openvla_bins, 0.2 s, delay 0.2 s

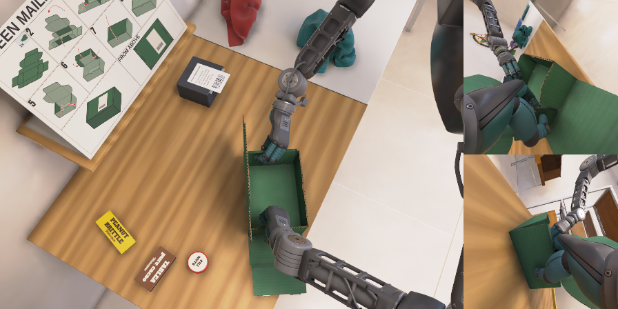R 89 0 1207, -59 60 54, 21 76 -62, 8, tips 18 45 123, 20 68 124, 4 68 123, -13 68 121. L 91 201 1120, -40 35 85, -19 87 -45, 0, tips 22 -34 106, 19 -48 108, 6 -45 62, -10 -43 55. Base. Camera 1138, -4 -42 -91

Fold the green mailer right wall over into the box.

128 128 128 128 128 128 0 128 128 128 128 128 128 128 128 128 128 128 128 128 128 128 128 128 128 28 127 135 128 126 116 128 128 128 128 128 129 130 128 128 128
